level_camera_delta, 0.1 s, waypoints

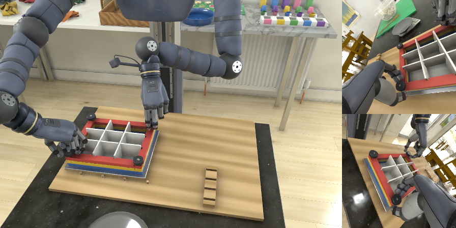R -294 557 542, 0 100 0, 91 0 41, 30, tips 15 24 124, 23 69 125, 6 69 125, -10 40 66, -22 39 59. L -72 558 667, 0 100 0, -18 0 98, 30, tips 16 -24 125, 24 -69 125, 6 -69 125, -10 -41 66, -21 -39 60. Base. Camera 635, -1 62 78, 100 2 0

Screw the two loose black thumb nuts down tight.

R499500500500501501495t500504500i500497500m500495500r500500499l501500500 L500499501500501500494t499494500i500505500m500504501r500500500l500500500 B500500500
